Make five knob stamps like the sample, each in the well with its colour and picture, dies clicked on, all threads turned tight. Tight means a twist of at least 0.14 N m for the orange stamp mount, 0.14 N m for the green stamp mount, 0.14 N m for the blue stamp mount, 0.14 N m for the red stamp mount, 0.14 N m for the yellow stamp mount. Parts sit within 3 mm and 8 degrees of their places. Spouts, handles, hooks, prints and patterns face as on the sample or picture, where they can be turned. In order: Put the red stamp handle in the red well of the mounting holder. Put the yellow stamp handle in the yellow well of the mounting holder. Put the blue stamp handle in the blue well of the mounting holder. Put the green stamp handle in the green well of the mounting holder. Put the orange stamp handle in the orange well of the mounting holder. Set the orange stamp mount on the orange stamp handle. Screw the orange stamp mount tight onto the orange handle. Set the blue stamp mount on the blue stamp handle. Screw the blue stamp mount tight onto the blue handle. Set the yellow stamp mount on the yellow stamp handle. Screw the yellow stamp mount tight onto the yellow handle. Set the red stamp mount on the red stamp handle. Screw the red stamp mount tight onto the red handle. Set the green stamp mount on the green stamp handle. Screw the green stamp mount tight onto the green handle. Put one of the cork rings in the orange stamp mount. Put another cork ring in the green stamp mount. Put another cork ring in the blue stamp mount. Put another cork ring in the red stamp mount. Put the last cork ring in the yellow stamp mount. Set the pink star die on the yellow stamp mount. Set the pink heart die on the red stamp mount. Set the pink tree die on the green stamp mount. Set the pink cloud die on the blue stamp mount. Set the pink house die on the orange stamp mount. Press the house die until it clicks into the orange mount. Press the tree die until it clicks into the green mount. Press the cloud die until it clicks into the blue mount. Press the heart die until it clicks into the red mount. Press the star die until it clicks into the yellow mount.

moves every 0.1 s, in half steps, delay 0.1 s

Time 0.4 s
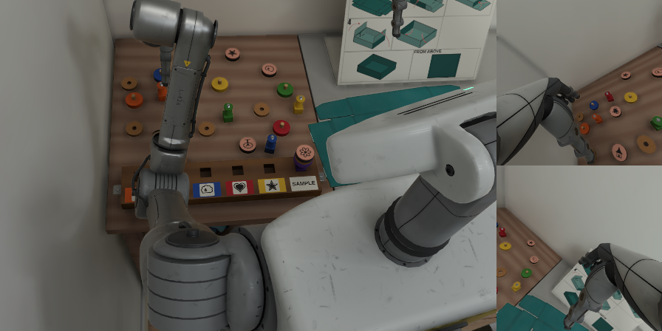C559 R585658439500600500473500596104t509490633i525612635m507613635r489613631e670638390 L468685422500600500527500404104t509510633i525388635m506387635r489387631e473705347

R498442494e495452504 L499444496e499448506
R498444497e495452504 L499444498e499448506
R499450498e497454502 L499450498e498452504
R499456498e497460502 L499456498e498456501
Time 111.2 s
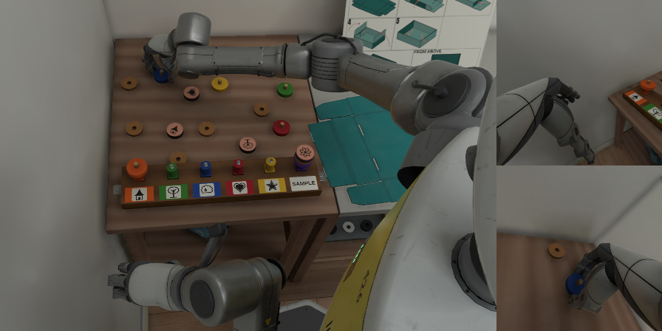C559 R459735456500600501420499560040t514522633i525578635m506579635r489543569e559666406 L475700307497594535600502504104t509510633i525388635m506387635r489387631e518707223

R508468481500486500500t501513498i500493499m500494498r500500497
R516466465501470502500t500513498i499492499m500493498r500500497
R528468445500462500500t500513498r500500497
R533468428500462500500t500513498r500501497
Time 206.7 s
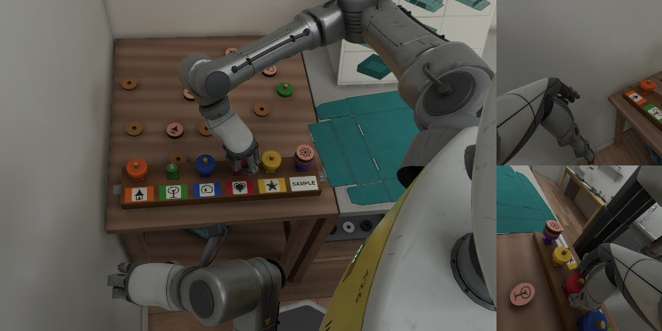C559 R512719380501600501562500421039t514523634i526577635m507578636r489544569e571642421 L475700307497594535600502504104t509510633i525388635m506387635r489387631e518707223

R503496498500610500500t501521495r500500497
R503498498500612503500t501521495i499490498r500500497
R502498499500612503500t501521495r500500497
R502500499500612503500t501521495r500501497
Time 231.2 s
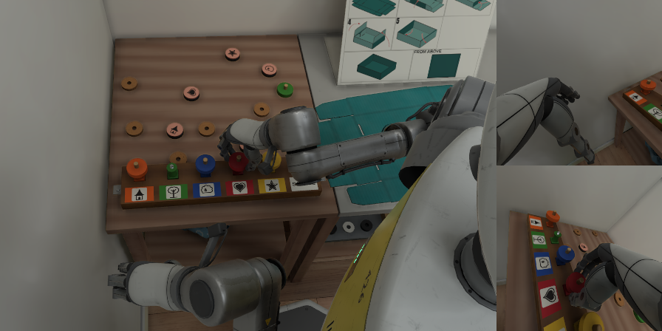C559 R512720379499600499435500576037t514524634i526577635m507577635r488546560e612693372 L475700307497594535600502504104t509510633i525388635m506387635r489387631e518707223

R499498496502570499500t500520495
R499498496502538499500t500520495
R502498496503518498500t500520495
R502498499502506499500t500520495
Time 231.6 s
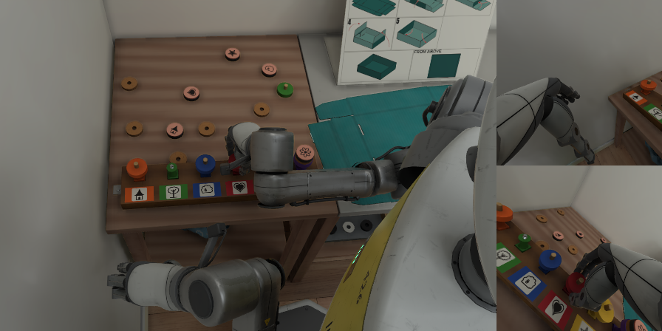C559 R512720379499600500474500596037t514524634i526577635m507577635r488546560e601700361 L475700307497594535600502504104t509510633i525388635m506387635r489387631e518707223

Rt500520495
Rt500520495
Rt500517496i498491498m500492498
R500498497502498499500t500507498i499496499m500497499
R500498497500492500500t500499500i501500500m500501500
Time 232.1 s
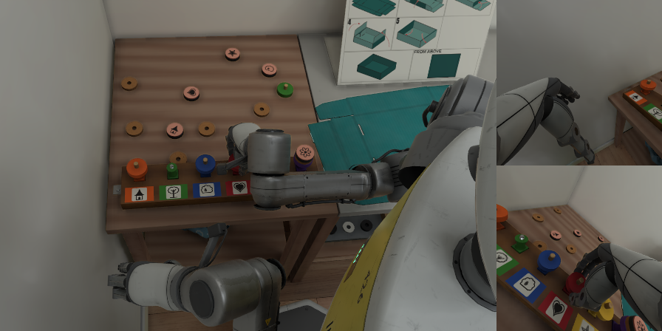C559 R512720379499600500475500597037t514524634i526578635m507577635r488546560e601700361 L475700307497594535600502504104t509510633i525388635m506387635r489387631e518707223

R502498499500462500500i501501500
R502498499500424500500i500501500m500501500e577444584
R504498499500400500500t500499500i500501500m500501500
R504498499498392501500t500499500i500502500m500502500
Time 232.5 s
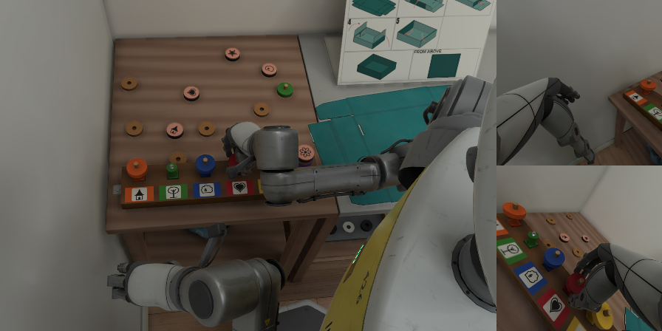C559 R512720379500600501442500581042t514522634i526579635m507579635r488546560e613690375 L475700306497594535600502504104t509510633i525388635m506387635r489387631e518707223

R503496498498392501500t499497500i500504500m500504500e568374628
R503496498498392501500i500503500m500503500
R502496499498394501500r500498504
R502496499496394501500i499501500r501499506
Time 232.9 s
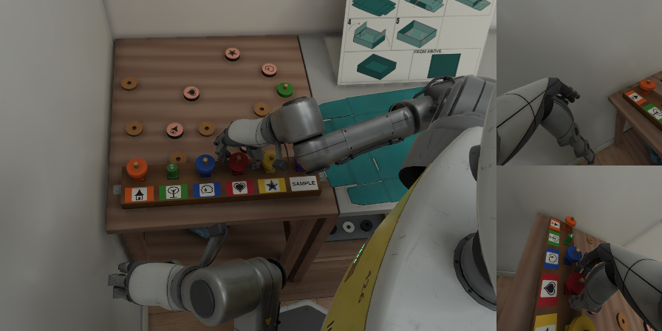C559 R512720379501600501404500528047t513519634i526582635m507583635r488546560e622671394 L475700307497594535600502504104t509510633i525388635m506387635r489387631e518707223

R502496499496392501500r500500507
R501496502497394500500r500499506
R501496504497400500500r500499505
R502494506497406500500
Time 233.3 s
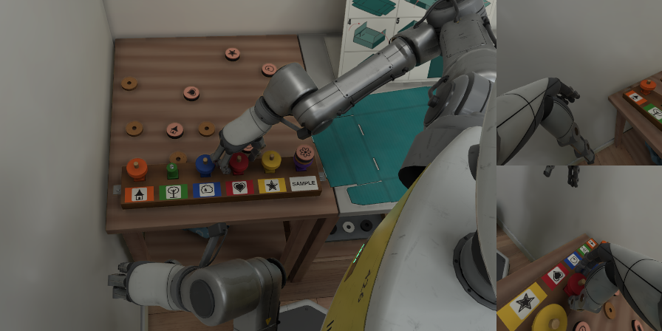C559 R512720379501600501416501446048t513519634i525583635m507583635r489544569e606633420 L475700307497594535600502504104t509510633i525388635m506387635r489387631e518707223

R501494504497404500500e407446530
R500494497497398500500
R499494493496394498500r500499501
R499494496499392498500
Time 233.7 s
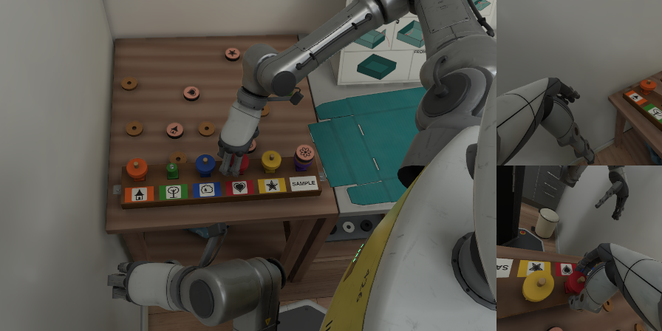C559 R513720380500600501462501408049t513518634i525583635m507583635r489544571e593627424 L475700307497594535600502504104t509510633i525388635m506387635r489387631e518707223

R498494497500392497500
R498496497500392497500
R498498497500416497500e417514492
R500498497500456497500
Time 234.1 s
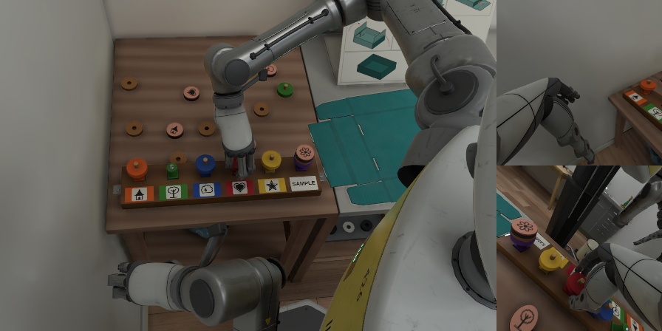C559 R512720380499600500536500407049t513518634i525583635m507583635r489543572e575632424 L475700307497594535600502504104t509510633i525388635m506387635r489387631e519707223

hold
hold
hold
R500498497502502499500t501503500i500497500m500497500
